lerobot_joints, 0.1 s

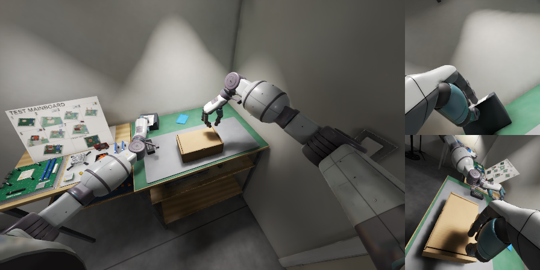R joints 74 21 -64 70 91 -79 -59, 740 13 1026, 3 -7 -100, -18 98 -7, 16, tips 21 40 153, 30 76 154, 6 77 155. L joints 23 44 -31 88 -59 -39 106, 796 450 940, 80 24 -55, -53 -15 -84, 10, tips 22 -41 153, 30 -71 154, 6 -73 154. Torso joints 568. Base. Camera 109 8 1551, 71 7 -70, 10 -99 0
{"right_j1.pos": 73.6, "right_j2.pos": 21.2, "right_j3.pos": -64.2, "right_j4.pos": 70.4, "right_j5.pos": 91.4, "right_j6.pos": -79.4, "right_j7.pos": -59.3, "right_grip.pos": 13, "right_thumb_x.pos": 21.1, "right_thumb_y.pos": 40.1, "right_thumb_z.pos": 153.1, "right_index_x.pos": 30.0, "right_index_y.pos": 76.3, "right_index_z.pos": 154.4, "right_middle_x.pos": 5.7, "right_middle_y.pos": 76.6, "right_middle_z.pos": 154.7, "left_j1.pos": 23.5, "left_j2.pos": 43.9, "left_j3.pos": -31.4, "left_j4.pos": 88.1, "left_j5.pos": -58.8, "left_j6.pos": -38.8, "left_j7.pos": 106.0, "left_grip.pos": 9, "left_thumb_x.pos": 21.9, "left_thumb_y.pos": -41.3, "left_thumb_z.pos": 153.0, "left_index_x.pos": 30.0, "left_index_y.pos": -70.6, "left_index_z.pos": 154.2, "left_middle_x.pos": 5.8, "left_middle_y.pos": -73.2, "left_middle_z.pos": 154.4, "t1.pos": 568.0, "forward.pos": 0.0, "left.pos": 0.0, "turn_left.pos": 0.0}

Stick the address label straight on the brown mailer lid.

{"right_j1.pos": 73.6, "right_j2.pos": 21.2, "right_j3.pos": -64.2, "right_j4.pos": 70.4, "right_j5.pos": 91.4, "right_j6.pos": -79.4, "right_j7.pos": -59.3, "right_grip.pos": 14, "right_thumb_x.pos": 20.9, "right_thumb_y.pos": 39.6, "right_thumb_z.pos": 153.1, "right_index_x.pos": 30.0, "right_index_y.pos": 76.5, "right_index_z.pos": 154.4, "right_middle_x.pos": 5.8, "right_middle_y.pos": 77.2, "right_middle_z.pos": 154.7, "left_j1.pos": 23.5, "left_j2.pos": 43.8, "left_j3.pos": -31.4, "left_j4.pos": 88.0, "left_j5.pos": -58.8, "left_j6.pos": -38.8, "left_j7.pos": 106.0, "left_grip.pos": 3, "left_thumb_x.pos": 21.4, "left_thumb_y.pos": -44.8, "left_thumb_z.pos": 153.0, "left_index_x.pos": 30.0, "left_index_y.pos": -66.1, "left_index_z.pos": 154.6, "left_middle_x.pos": 5.8, "left_middle_y.pos": -68.2, "left_middle_z.pos": 154.4, "t1.pos": 568.1, "forward.pos": 0.0, "left.pos": 0.0, "turn_left.pos": 0.0}
